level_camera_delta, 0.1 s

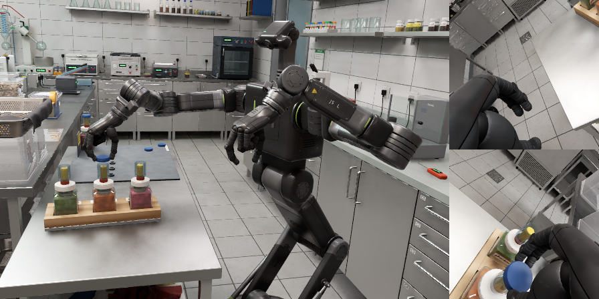R -366 367 1202, 0 100 -3, -94 -1 -33, 36, tips 15 18 124, 24 68 125, 6 69 125, -10 42 56, -22 42 51. L 66 283 965, 0 100 -1, 95 0 32, 37, tips 15 -21 125, 24 -73 125, 7 -73 125, -10 -40 66, -21 -39 59. Base. Camera 585, 1 26 96, 100 -5 0

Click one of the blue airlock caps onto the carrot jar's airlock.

R500500500500500500485t501516497i499491498m500492497r500500500l501499500 L500500500500500500501t500500500m500500499r500500500l501500500 B500500500
